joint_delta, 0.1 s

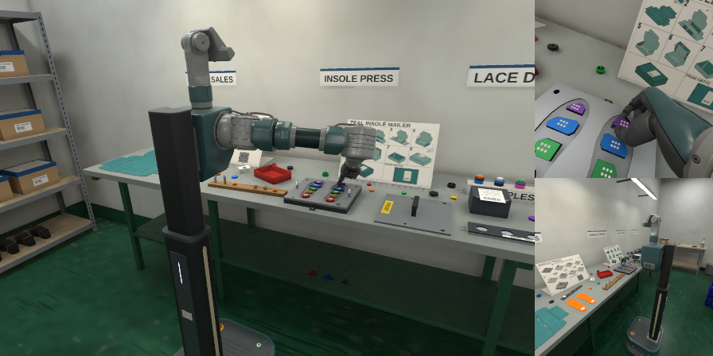R joints 75 76 -97 94 96 -28 18, 553 -328 51, 0 38 -93, 100 1 0, 7, tips 15 31 124, 15 61 126, 7 45 63, -10 42 56, -22 41 51. Torso joints 721. Base. Camera -795 -733 603, 81 47 -35, 49 -87 -4

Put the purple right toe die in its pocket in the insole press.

R499499498501490504510493t502517495i503483494m500500500r500500500l500500500 B500500500
